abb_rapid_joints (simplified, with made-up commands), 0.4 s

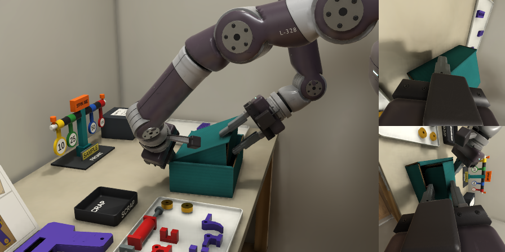R joints -20 40 60 94 0 -67 -81, 436 -50 937, 75 28 -60, 61 5 79, 41. L joints -7 102 -9 46 -117 -53 134, 585 -35 874, 4 -72 -69, -16 -69 71, 0. Torso joints 860. Base. Camera 241 855 1276, 30 -90 -31, -95 -31 0
T_ROB_R: MoveAbsJ [-20.4,40.2,59.6,94.4,0.0,-67.1,-80.7], v10, fine, tool0;
T_ROB_R: g_MoveTo 41.3;
T_ROB_L: MoveAbsJ [-7.0,102.1,-9.4,45.6,-117.3,-53.3,133.8], v10, fine, tool0;
T_ROB_L: g_MoveTo 0.0;
Set_torso [859.8];
Set_base [0.0,0.0,0.0];

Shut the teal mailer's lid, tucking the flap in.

T_ROB_R: MoveAbsJ [-20.4,37.1,55.3,97.7,-0.3,-53.8,-78.8], v50, fine, tool0;
T_ROB_R: g_MoveTo 47.4;
T_ROB_L: MoveAbsJ [-7.0,102.0,-9.4,45.7,-117.2,-53.2,133.5], v10, fine, tool0;
T_ROB_L: g_MoveTo 2.8;
Set_base [-0.1,0.0,0.0];
